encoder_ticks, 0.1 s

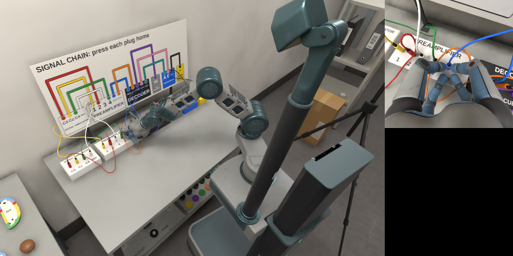R joints 21 -80 44 96 18 2 152, 597 370 69, 56 33 -76, -5 -90 -43, 21, tips 0 -22 157, 18 0 156, 0 18 156, -18 0 155. Torso joints 584. Base. Camera -282 600 965, 59 -41 -70, -53 -85 6
2291,1138,2545,3145,2251,2076,3782,21,0,-22,157,18,0,156,0,18,156,-18,0,155,584,0,0,2048

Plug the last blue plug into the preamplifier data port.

2307,1109,2510,3181,2258,2077,3793,34,0,-27,158,30,0,159,0,26,158,-27,0,158,585,0,0,2048
